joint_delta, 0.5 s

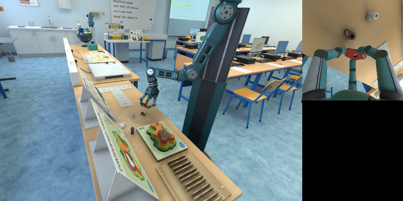R joints 70 10 81 19 -108 26, 241 -337 858, 14 -30 -94, -14 -95 28, 36, tips 0 -28 152, 22 13 152, -23 13 151. Torso joints 823. Base. Camera 1022 148 1407, -76 -43 -49, -53 85 7

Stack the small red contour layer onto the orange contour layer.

R404435619331481145485t500503499i494497498m506497498 B500500500
